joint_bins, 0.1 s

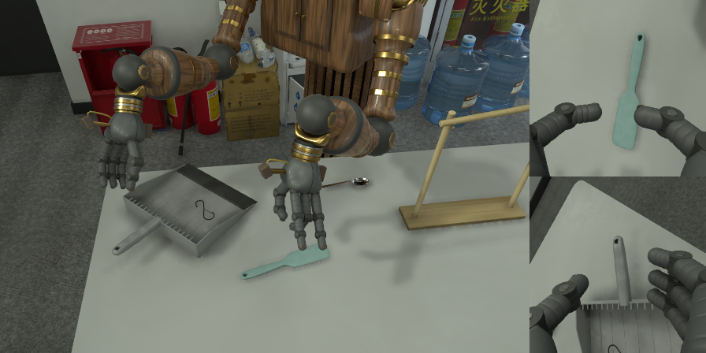R joints 50 -18 67 4 -76 108, 803 6 910, 59 37 -71, 1 -89 -45, 58, tips 0 -38 145, 23 37 146, 0 38 146, -23 37 146. L joints 31 14 104 10 -106 62, 651 333 870, 47 9 -88, -40 -86 -30, 28, tips 0 24 129, 23 -101 131, 0 -22 130, -23 -100 131. Torso joints 629. Camera 1144 688 1584, -56 -46 -69, -63 77 -1

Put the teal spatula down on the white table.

128 128 129 128 127 128 119 128 128 128 128 128 128 128 128 128 128 128 128 128 128 128 128 128 128 58 128 128 128 128 128 128 128 128 128 128 128 128 128
